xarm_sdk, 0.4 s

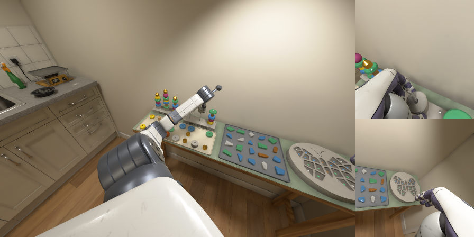R 477 31 424, 0 0 -100, 100 0 0, 96, tips 15 -12 123, 21 106 124, 4 106 125, -13 107 122, -28 104 102. L 541 596 135, 32 -1 -95, -1 -100 0, 24, tips 15 -19 124, 15 -71 125, 7 -45 63, -10 -43 56, -22 -42 51. Base. Head 63 40. Camera 89 76 608, 35 68 -64, 89 -46 0
right.set_servo_cartesian([477.3, 30.9, 423.5, -180.0, 0.0, 90.0])
right.set_gripper_position(850)
right.move_thumb(14.9, -12.0, 123.1)
right.move_index(21.1, 105.6, 124.2)
right.move_middle(3.9, 106.3, 125.3)
right.move_ring(-12.5, 106.7, 121.6)
right.move_little(-28.1, 104.4, 102.2)
left.set_servo_cartesian([541.1, 595.6, 134.5, 179.8, -18.7, -0.7])
left.set_gripper_position(211)
left.move_thumb(15.2, -19.5, 124.3)
left.move_index(15.0, -71.4, 125.3)
left.move_middle(6.6, -45.1, 63.0)
left.move_ring(-10.2, -42.6, 55.8)
left.move_little(-22.0, -41.7, 50.7)
base.move(0.0, 0.0, 0.0)
head.move(62.7, 39.8)

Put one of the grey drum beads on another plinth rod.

right.set_servo_cartesian([477.2, 30.8, 423.5, -180.0, 0.0, 90.0])
left.set_servo_cartesian([540.7, 595.0, 62.9, 179.9, -18.7, -0.7])
left.set_gripper_position(75)
left.move_thumb(16.3, -33.6, 121.3)
left.move_index(17.2, -57.9, 122.4)
left.move_middle(6.7, -44.4, 62.7)
left.move_ring(-10.7, -42.2, 56.4)
left.move_little(-21.3, -40.8, 51.4)
base.move(-0.1, -0.2, 0.0)
head.move(62.6, 39.7)
